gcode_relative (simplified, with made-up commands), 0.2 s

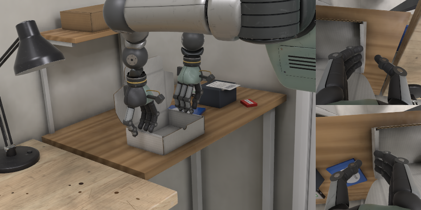R 617 -223 79, 5 6 -100, -1 100 6, 30, tips 0 -25 145, 23 22 145, 0 23 146, -23 23 147. L 618 28 79, 5 -5 -100, 1 100 -5, 30, tips 0 24 145, 23 -21 145, 0 -24 147, -23 -23 147. Base. Camera -353 1012 616, 64 -70 -32, -75 -66 -6

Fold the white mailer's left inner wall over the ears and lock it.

T1 G91 G1 X-0.8 Y-0.1 Z-7.4 A-0.1 B0.0 C0.0 S30.3
T2 G91 G1 X-0.4 Y-0.3 Z-7.2
